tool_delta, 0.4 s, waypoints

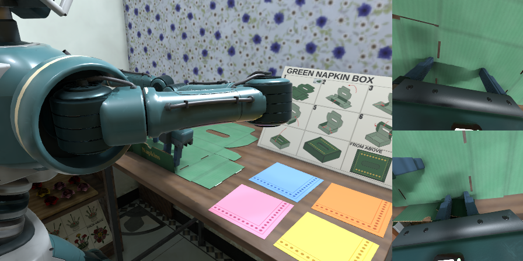R -78 393 759, -12 99 12, 72 17 -67, 30. L -110 407 908, 0 100 1, 71 0 -70, 110. Base. Camera 421, 0 37 93, 100 1 0

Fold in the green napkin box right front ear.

R498498502500499501501 L501497516504500499501 B500500500
